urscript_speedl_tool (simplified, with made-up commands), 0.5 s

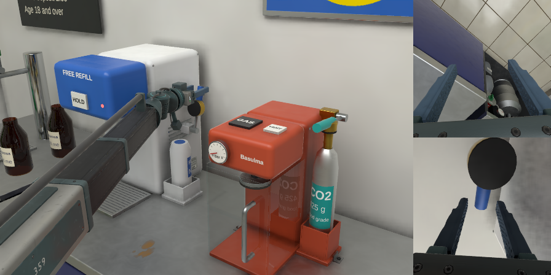R -37 365 1347, 46 5 89, -89 0 46, 44. L -706 590 1055, 0 100 0, -99 0 -11, 80. Camera 712, -1 37 93, 100 3 0

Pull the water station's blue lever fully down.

right: speedl(in_tool([0.002, 0.001, 0.029, 0.00, 0.01, 0.00]), a=5)
right: rq_move(114)
left: speedl(in_tool([0.000, 0.000, 0.000, 0.00, 0.00, 0.00]), a=5)
left: rq_move(0)
